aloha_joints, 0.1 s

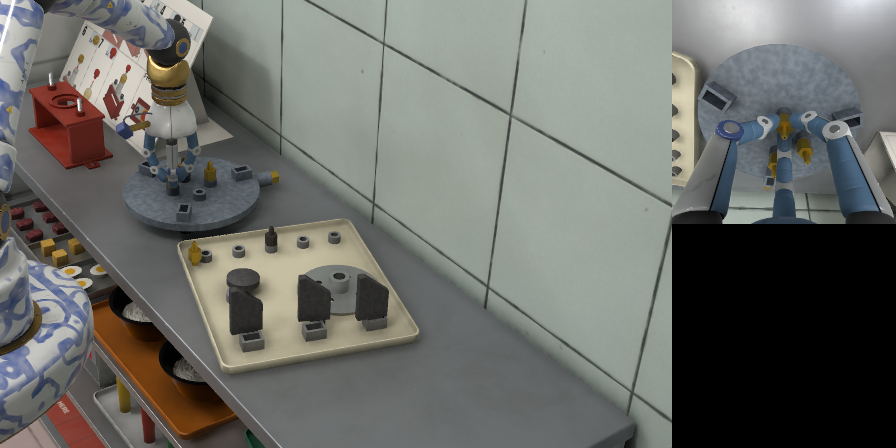R joints -41 43 -26 90 22 53 -48, 534 204 70, -1 0 -100, 57 82 0, 12, tips 0 -14 146, 13 7 146, -12 7 146. Torso joints 527. Base. Camera -469 -1195 1040, 60 60 -53, 72 -69 4
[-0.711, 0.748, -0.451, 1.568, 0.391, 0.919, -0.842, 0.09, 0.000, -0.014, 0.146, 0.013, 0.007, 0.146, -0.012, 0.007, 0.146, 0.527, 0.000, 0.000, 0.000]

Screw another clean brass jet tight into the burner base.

[-0.789, 0.781, -0.570, 1.568, 0.489, 0.944, -0.430, 0.00, 0.000, 0.007, 0.134, -0.013, -0.009, 0.128, 0.012, -0.007, 0.128, 0.529, 0.000, 0.000, 0.000]
